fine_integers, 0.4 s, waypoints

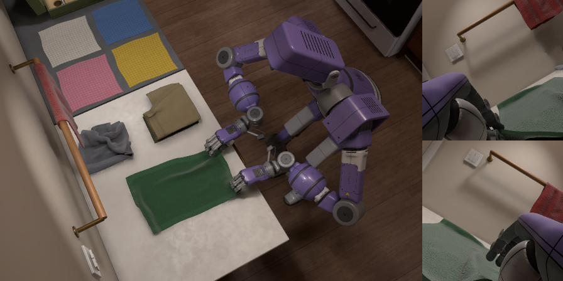R 488 -49 844, 67 10 -74, 74 0 67, 34, tips 15 22 124, 21 71 126, 4 72 125, -12 72 122. L 486 108 850, 67 -11 -74, -74 0 -67, 0, tips 16 -36 125, 22 -51 126, 4 -49 126, -12 -47 122. Base. Camera 823 574 2415, -20 -39 -90, -89 46 0
48806,-4927,84403,17912,18588,7975,3435,1493,2216,12440,2135,7114,12572,391,7189,12510,-1239,7175,12154,48576,10805,85018,-17834,18683,-8030,0,1565,-3551,12528,2183,-5059,12575,391,-4875,12604,-1214,-4741,12197,0,0,0

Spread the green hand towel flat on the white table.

49208,-5485,84364,17906,18588,7966,3441,1510,2233,12441,2134,7107,12574,388,7170,12504,-1236,7141,12149,48579,10808,85007,-17833,18677,-8032,0,2143,-8076,10010,1742,-2355,11073,536,-3491,11817,-1214,-4763,12196,4,1,0
